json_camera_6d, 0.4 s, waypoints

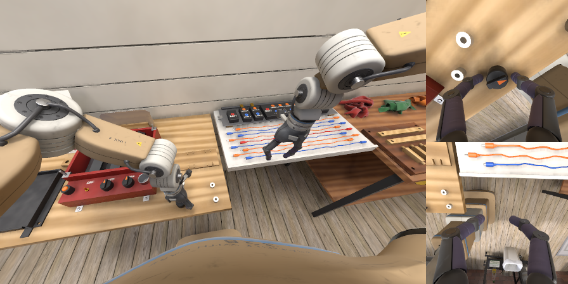R 221 47 484, 0 64 77, 99 -11 10, 45, tips 0 -31 146, 0 30 146. L -130 241 572, 0 63 77, 86 40 -32, 51, tips 0 34 146, 0 -33 146. Base. Camera 1452, 0 -64 -77
{"right": {"position": [0.221, 0.047, 0.484], "rotation": [-0.143, -0.760, 0.633, 0.990, -0.107, 0.095], "gripper": 0.045, "thumb": [0.000, -0.031, 0.146], "index": [0.000, 0.030, 0.146]}, "left": {"position": [-0.130, 0.241, 0.572], "rotation": [0.511, -0.664, 0.547, 0.860, 0.397, -0.321], "gripper": 0.051, "thumb": [0.000, 0.034, 0.146], "index": [0.000, -0.033, 0.146]}, "base": [0.000, 0.000, 0.000]}

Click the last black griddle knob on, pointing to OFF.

{"right": {"position": [0.221, 0.047, 0.483], "rotation": [-0.143, -0.760, 0.634, 0.990, -0.108, 0.095], "gripper": 0.045, "thumb": [0.000, -0.031, 0.146], "index": [0.000, 0.030, 0.147]}, "left": {"position": [-0.130, 0.240, 0.572], "rotation": [0.511, -0.663, 0.547, 0.860, 0.397, -0.321], "gripper": 0.042, "thumb": [0.000, 0.029, 0.146], "index": [0.000, -0.029, 0.147]}, "base": [0.000, 0.000, 0.000]}
